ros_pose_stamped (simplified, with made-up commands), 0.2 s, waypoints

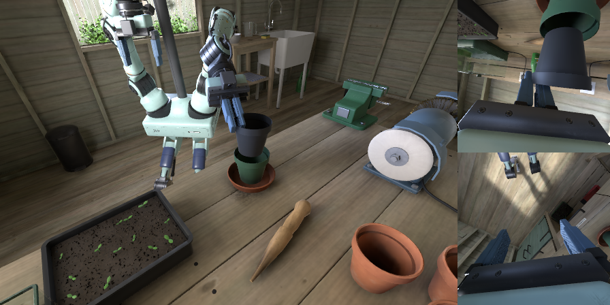R 292 58 253, 0 0 -100, 0 100 0, 94. L 545 376 177, 80 32 -50, -37 93 0, 10. Camera 979 424 411, -81 -13 -58, -13 99 -4
right_pose: {position: {x: 0.2916, y: 0.0580, z: 0.2532}, orientation: {x: 0.000, y: 1.000, z: 0.000, w: 0.000}}
right_gripper: {position: 0.0940}
left_pose: {position: {x: 0.5454, y: 0.3764, z: 0.1772}, orientation: {x: -0.163, y: 0.852, z: 0.095, w: 0.489}}
left_gripper: {position: 0.0101}

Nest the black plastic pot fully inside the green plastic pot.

right_pose: {position: {x: 0.2916, y: 0.0581, z: 0.2532}, orientation: {x: 0.000, y: 1.000, z: 0.000, w: 0.000}}
left_pose: {position: {x: 0.5483, y: 0.3801, z: 0.1599}, orientation: {x: -0.157, y: 0.869, z: 0.096, w: 0.460}}
left_gripper: {position: 0.0083}
